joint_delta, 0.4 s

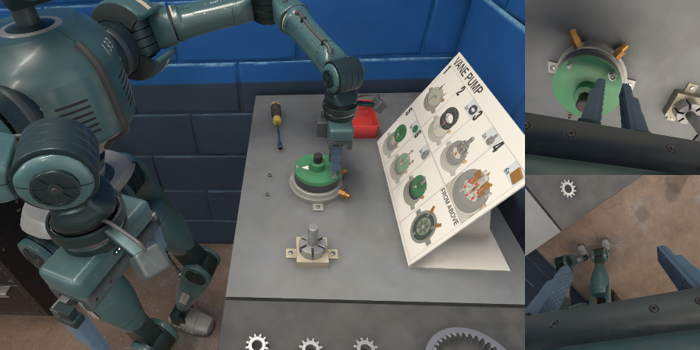R joints -25 128 31 116 -59 76 -139, 385 -287 245, 0 0 -100, 0 -100 0, 110. L joints 100 37 -110 84 100 -77 -116, 527 207 108, -1 -1 -100, 33 -95 1, 20. Torso joints 429. Base. Camera 639 -440 636, -31 69 -66, 93 37 -6

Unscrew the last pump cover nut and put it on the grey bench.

L485499498497486516491500 B500500500
